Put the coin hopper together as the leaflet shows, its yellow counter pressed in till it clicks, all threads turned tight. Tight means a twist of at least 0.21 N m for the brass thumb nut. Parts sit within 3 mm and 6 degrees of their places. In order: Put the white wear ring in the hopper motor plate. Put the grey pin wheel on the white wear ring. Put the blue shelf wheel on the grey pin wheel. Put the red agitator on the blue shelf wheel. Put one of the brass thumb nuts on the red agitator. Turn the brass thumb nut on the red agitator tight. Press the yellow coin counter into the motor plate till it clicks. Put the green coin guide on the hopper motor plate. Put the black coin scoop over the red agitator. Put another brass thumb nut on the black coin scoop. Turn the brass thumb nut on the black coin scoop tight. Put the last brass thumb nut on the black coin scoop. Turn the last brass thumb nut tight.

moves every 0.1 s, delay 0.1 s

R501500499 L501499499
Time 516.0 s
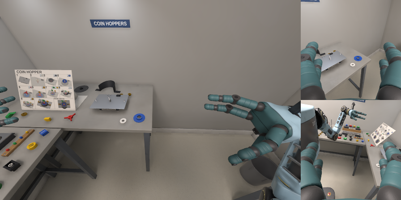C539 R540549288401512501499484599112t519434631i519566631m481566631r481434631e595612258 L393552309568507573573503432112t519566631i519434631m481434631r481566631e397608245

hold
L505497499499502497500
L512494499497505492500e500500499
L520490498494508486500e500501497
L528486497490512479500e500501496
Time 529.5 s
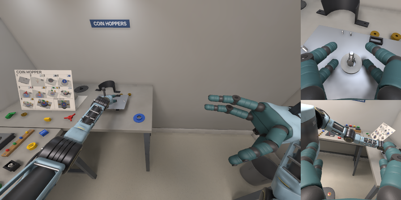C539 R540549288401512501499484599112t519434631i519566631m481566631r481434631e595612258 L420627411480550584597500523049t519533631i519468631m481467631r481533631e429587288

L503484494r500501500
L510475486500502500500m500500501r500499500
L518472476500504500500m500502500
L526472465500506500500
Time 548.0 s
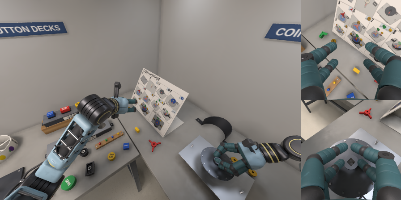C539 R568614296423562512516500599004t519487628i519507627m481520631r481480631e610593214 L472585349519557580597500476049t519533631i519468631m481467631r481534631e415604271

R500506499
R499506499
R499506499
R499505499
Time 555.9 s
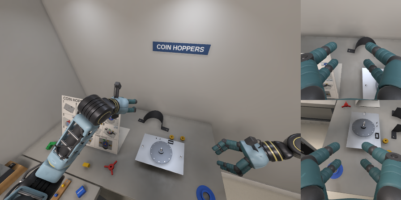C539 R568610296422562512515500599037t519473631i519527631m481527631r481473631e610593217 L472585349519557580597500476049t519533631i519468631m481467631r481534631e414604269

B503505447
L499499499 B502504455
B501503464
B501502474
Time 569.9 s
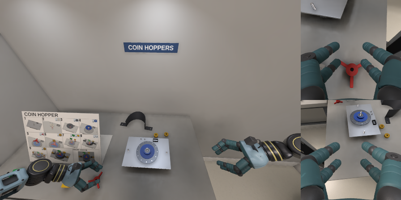C539 R568610296423562512515500599037t519473631i519527631m481527631r481473631e611593215 L434653292576564512515501401040t519528631i519472631m481472631r481528631e373569230

hold
L500501499
hold
hold
hold
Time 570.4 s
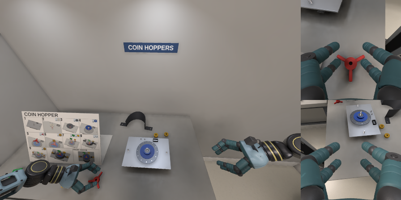C539 R568610296423562512515500599037t519473631i519527631m481527631r481473631e611593215 L432654291576564510513501401040t519528631i519472631m481472631r481528631e373569231

hold
L501500499
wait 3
L501506500499500500500
L502512500
L502515500
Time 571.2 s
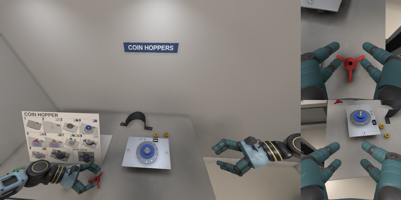C539 R568610296423562512515500599037t519473631i519527631m481527631r481473631e611593215 L432656292576564510513500401040t519528631i519472631m481472631r481528631e373569231

L501514500
L500510500
L500506499t500494500i500506500m500506500r500494500
L500503499t500488500i500512500m500512500r500488500
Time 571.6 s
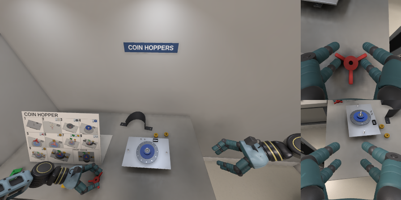C539 R568610296423562512515500599037t519473631i519527631m481527631r481473631e611593215 L433660292576564510513500401040t519528631i519472631m481472631r481528631e374573232

Lt500488500i500512500m500512500r500488500
L500501499t500498499i500504499m500504499r500496499
Lt500499498i500505497m500508497r500493497
Lt500500499i500504498r500493497
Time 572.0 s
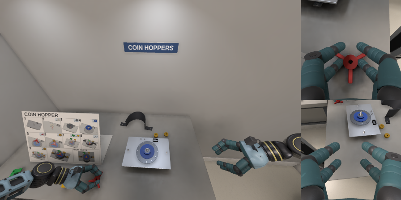C539 R568611296423562512515500599037t519473631i519527631m481527631r481473631e610593215 L432660292576564510513500401020t519518631i519482631m481478632r481521632e374573233

Lt500495499i500507498m500512497r500490497
hold
hold
hold
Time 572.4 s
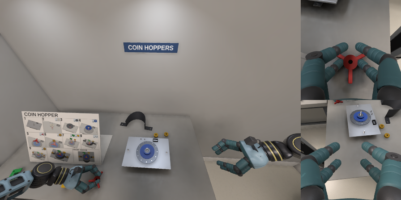C539 R568611296423562512515500599037t519473631i519527631m481527631r481473631e610593215 L432661292576564510513500401010t519514629i519489629m481478631r481520631e374573233

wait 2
L505491501
L512482505500499499500
L526475512500497499500
L539475518500495500500
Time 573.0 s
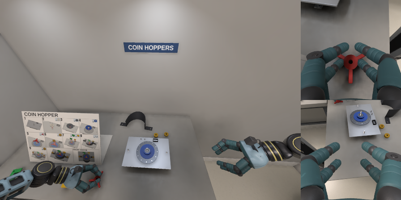C539 R568610296423562512515500599037t519473631i519527631m481527631r481473631e611593215 L434658292576564510513500401009t519514629i519489629m481479631r481520631e374572232

L551476523500493500500
L557477526500491500500
L559477528500490499500
L559477528500489499500e509512531
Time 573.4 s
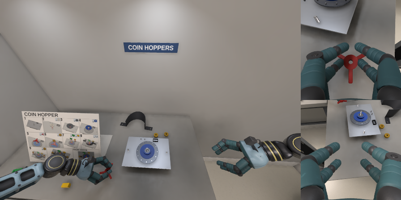C539 R568610296423562512515500599037t519473631i519527631m481527631r481473631e610593215 L449650300575565515520499402009t519514629i519489629m481479631r481521631e374574236

L559477527501489499500
L560476527501489500500
L560476527501489500500
L559477528501490500500
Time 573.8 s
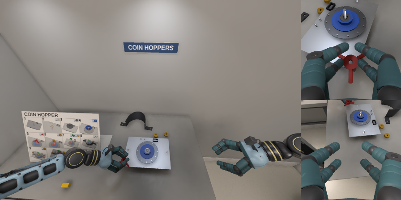C539 R568610296423562512515500599037t519473631i519527631m481527631r481473631e610593215 L469643310572565524532499405009t519514629i519489628m481479631r481521631e378579247

L556478527501491500500
L551482524500492500500
L541491519500494500500
L531501514500495500500
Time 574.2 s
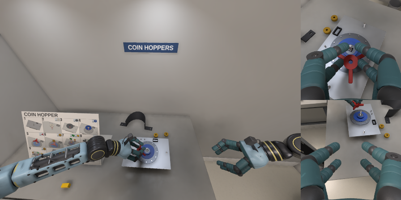C539 R568611296423562512515500599037t519473631i519527631m481527631r481473631e610593215 L489636319569565531542499409009t519514629i519489628m481479631r481521631e387585261

L517505508
hold
L501501500
hold
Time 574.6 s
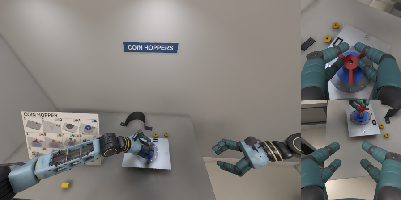C539 R568611296423562512515500599037t519473631i519527631m481527631r481473631e610593215 L497636323568565534545499411009t519514629i519489628m481479631r481521631e393590266

hold
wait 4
L498500499
hold
hold
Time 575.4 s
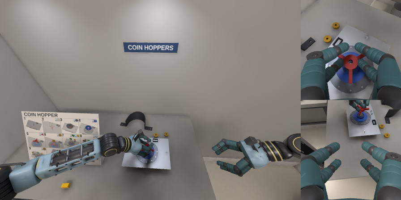C539 R568611296423562512515500599037t519473631i519527631m481527631r481473631e610593215 L497636323568565534546499411009t519514629i519489628m481479631r481521631e394590266

hold
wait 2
L499501498
L499502497501501501500
L499504497
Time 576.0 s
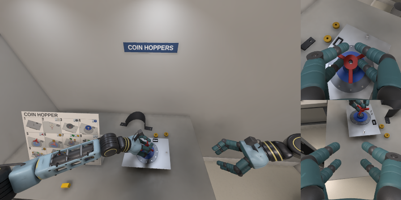C539 R568611296423562512515500599037t519473631i519527631m481527631r481473631e610593215 L497636323568565534546499411009t519514629i519489628m481479631r481521631e393590266

L499506498
L499507498
L499507499
L499507499
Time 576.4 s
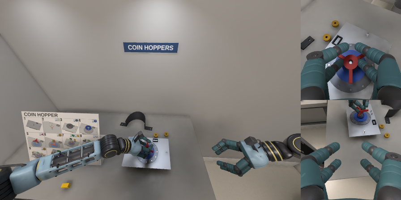C539 R568611296423562512515500599037t519473631i519527631m481527631r481473631e610593215 L496639323568565534545501411009t519514629i519489628m481479631r481521631e394591266

L500507499
L500506499
L500506499
L499506499
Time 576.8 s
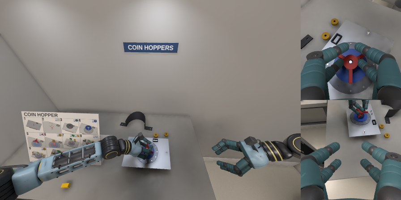C539 R568611296423562512515500599037t519473631i519527631m481527631r481473631e610593215 L497641323568565534545500411009t519514629i519489628m481479631r481521631e394592266

L499507499
L499507499
L500507499
hold
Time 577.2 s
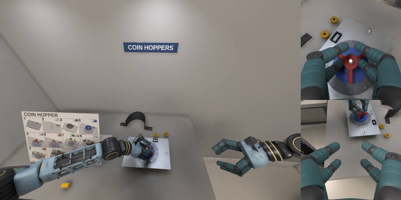C539 R568611296423562512515500599037t519473631i519527631m481527631r481473631e610593215 L496644323568565534545500411009t519514629i519489628m481479631r481521631e395593265

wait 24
L500500499
hold
hold
hold
hold
Lt500501500i500499500m500509497r500492498
Lt500505501i500493501m500504498r500497499
Lt500510502i500487503m500498500r500503500
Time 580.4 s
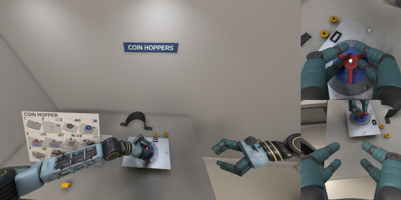C539 R568611296423562512515500599037t519473631i519527631m481527631r481473631e610593215 L497644323568565534545501411009t519514629i519489628m481479631r481520631e395593265

Lt500510502i500487502m500495500r500505500
Lr500505500
L499499499m500496500
Lm500499500
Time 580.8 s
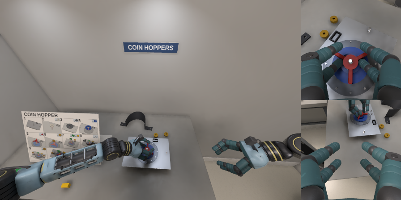C539 R568611296423562512515500599037t519473631i519527631m481527631r481473631e610593215 L497644323568565534545500411031t519524631i519477631m481476631r481524631e395593265

Lt500501500
L499493499
L497482498
L488474496t500503500i500497500m500498500r500502500
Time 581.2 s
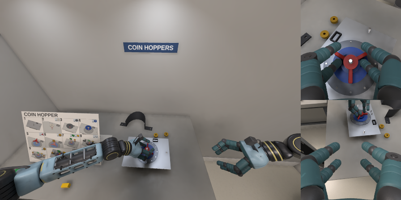C539 R568611296423562512515500599037t519473631i519527631m481527631r481473631e610593215 L496643323568565534545501411034t519526631i519475631m481474631r481526631e395593265

L473473494499498502500
L457479491498496504500
L444487489497494506500
L438494488496492507500
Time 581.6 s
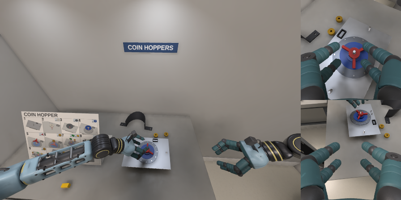C539 R568611296422562512515500599037t519473631i519527631m481527631r481473631e610593215 L487635321565567536547501412039t519528631i519473631m481473631r481528631e388587262

L435498487495492508500
L434500487494491508500
L434500487494491508500
L435500487493490509500
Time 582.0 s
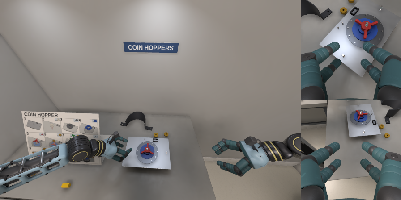C539 R568610296422562512515500599037t519473631i519527631m481527631r481473631e610593215 L465634317555575538556501417040t519528631i519472631m481472631r481528631e378578250

L435500487493490509500
L434500487492489509500
L434500488492489509500
L434500487491489509500
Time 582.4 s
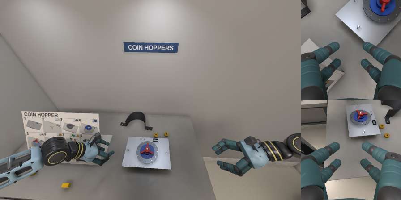C539 R568610296422562512515500599037t519473631i519527631m481527631r481473631e610593215 L442634313542583537566500424040t519528631i519472631m481472631r481528631e373568237

L434500488491489509500
L434500488491489509500
L434500488490488509500
L434500488490488509500
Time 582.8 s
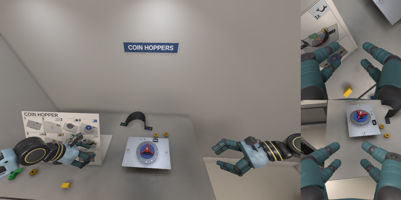C539 R568610296423562512515500599037t519473631i519527631m481527631r481473631e610593215 L420634309529590533575500433040t519528631i519472631m481472631r481528631e372560227

L434499488490488508500
L434500488490489507500
L435500488489489507500
L435500488489489507500
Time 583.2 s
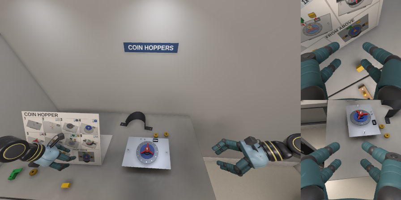C539 R568610296423562512515500599037t519473631i519527631m481527631r481473631e611593215 L397635305517595525583500444040t519528631i519472631m481472631r481528631e372555222

L435499488490489507500
L434500488490490506500
L435502488490490505500
L435506489491491505500
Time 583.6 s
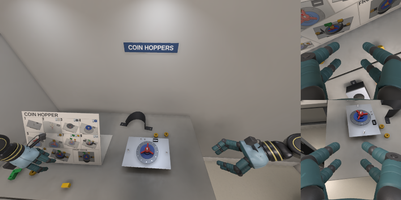C539 R568610296423562512515500599037t519473631i519527631m481527631r481473631e611593215 L374635301508599515589499455040t519528631i519472631m481472631r481528631e372554221

L436512489491491505500
L440520489492492504500
L445530490492493504500
L456538492494494503500
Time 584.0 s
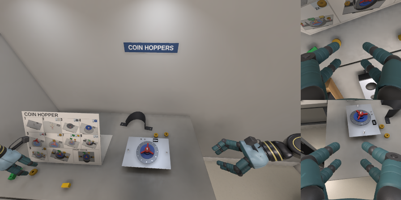C539 R568610296423562512515500599037t519473631i519527631m481527631r481473631e611593215 L353639298503600505593499464040t519528631i519472631m481472631r481528631e372557225

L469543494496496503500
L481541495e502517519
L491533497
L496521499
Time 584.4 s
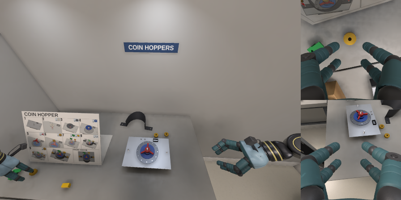C539 R568610296423562512515500599037t519473631i519527631m481527631r481473631e611593215 L342653295502600500595499469040t519528631i519472631m481472631r481528631e373565232

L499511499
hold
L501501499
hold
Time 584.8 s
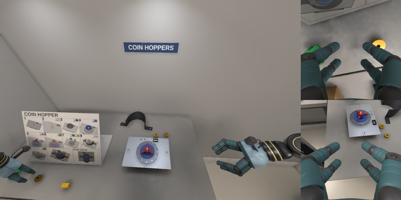C539 R568610296423562512515500599037t519473631i519527631m481527631r481473631e611593215 L341657295501600500595500469040t519528631i519472631m481472631r481528631e373567235

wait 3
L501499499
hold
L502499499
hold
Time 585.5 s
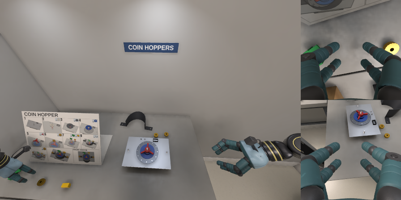C539 R568610296423562512515500599037t519473631i519527631m481527631r481473631e611593215 L342657296500600501595500469040t519528631i519472631m481472631r481528631e373567235

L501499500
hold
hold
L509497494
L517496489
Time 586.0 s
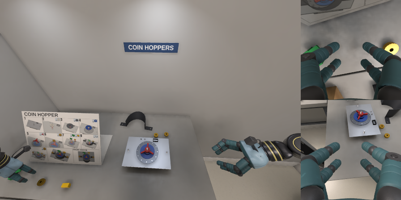C539 R568610296423562512515500599037t519473631i519527631m481527631r481473631e611593215 L342657296500600501595500469040t519528631i519472631m481472631r481528631e373567235

L527494483
L533493480
L537493478499500500500
L536494479
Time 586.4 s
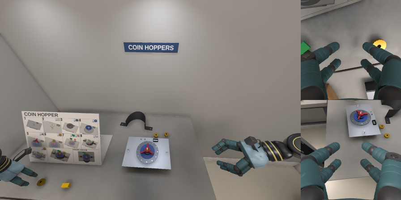C539 R568610296423562512515500599037t519473631i519527631m481527631r481473631e611593215 L349656291500600501595500468040t519528631i519472631m481472631r481528631e372562229

L531500482
L524505486
L515506491
hold
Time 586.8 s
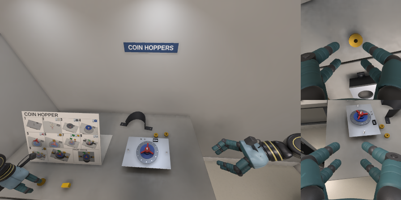C539 R568610296423562512515500599037t519473631i519527631m481527631r481473631e611593215 L360655285499600500595501469040t519528631i519472631m481472631r481528631e372558223

hold
hold
hold
L500507500
L499514500
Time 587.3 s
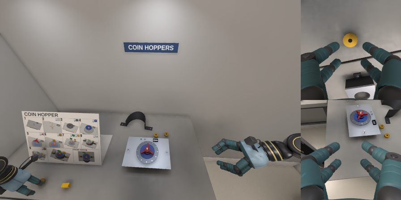C539 R568610296423562512515500599037t519473631i519527631m481527631r481473631e611593215 L362656284500600500595500469040t519528631i519472631m481472631r481528631e372557223

L499517500
L500515500
L500510499
L501506499t500494500i500505500m500506500r500494500
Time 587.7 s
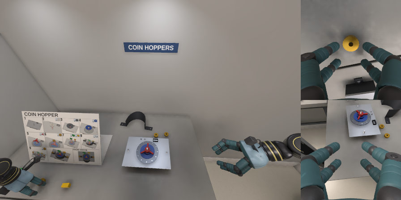C539 R568610296423562512515500599037t519473631i519527631m481527631r481473631e611593215 L361661284500600500595500469040t519528631i519472631m481472631r481528631e372560225

L501503499t500488500i500511500m500512500r500488500
Lt500488500i500511500m500512500
Lt500497499i500503499m500504499r500497499
L500500500t500495497i500508497m500507497r500494497
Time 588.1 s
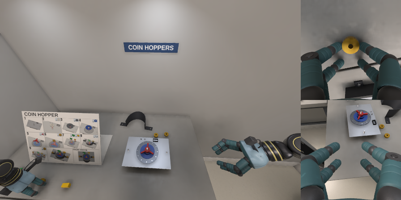C539 R568610296423562512515500599037t519473631i519527631m481527631r481473631e611593215 L361663284500600500595500469026t519520632i519478631m481481631r481519631e372561225

Lt500491496i500515495m500511495r500489496
Lt500490496i500517494m500513494r500487495
Lt500489497i500517494m500510496r500489496
Lt500491498i500514496m500503499r500496499
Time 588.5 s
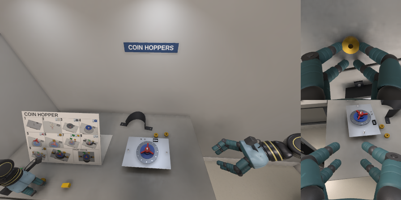C539 R568610296423562512515500599037t519473631i519527631m481527631r481473631e611593215 L361663285500600500595500469024t519520630i519479631m481491627r481510628e372561225

Lt500494499i500509498m500496503r500504502
Lt500496499i500507498m500494503r500506503
Li500508498
Lt500495499
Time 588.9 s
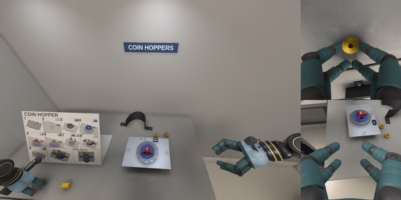C539 R568610296423562512515500599037t519473631i519527631m481527631r481473631e611593215 L361663285500600500595500469025t519520631i519479631m481491628r481510628e372561226

hold
hold
hold
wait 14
L505491500
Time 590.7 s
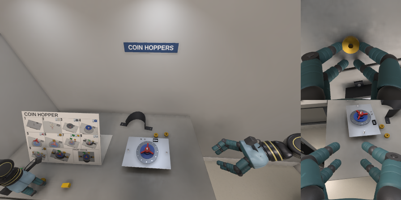C539 R568610296423562512515500599037t519473631i519527631m481527631r481473631e611593215 L361663285500600500595500469025t519520631i519479631m481488629r481513629e372561226

L513483502
L528480506
L542482510
L554485513t500494498i500510497m500502499r500498499
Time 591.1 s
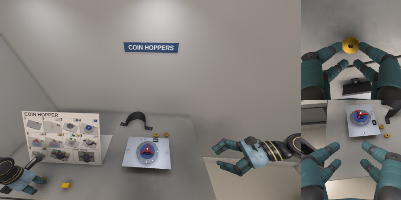C539 R568610296423562512515500599037t519473631i519527631m481527631r481473631e611593215 L365659285500600500595500469025t519520631i519479631m481488629r481513629e372559224

L560487515t500493498i500512497m500503499r500497499
L563487515t500492497i500513496m500505498r500495498
L563488515t500491497i500515495m500505498r500495498
L563488515t500490496i500516494m500506497r500494497
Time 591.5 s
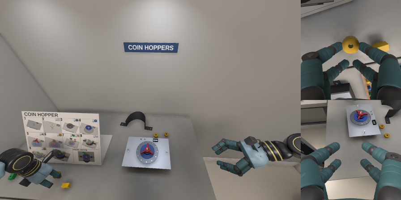C539 R568610296423562512515500599037t519473631i519527631m481527631r481473631e611593215 L384654290500600500595500469024t519520631i519479631m481490628r481511628e372560226

L563488515t500490497i500517494
L564488515
L564488515e506520533
L563488515
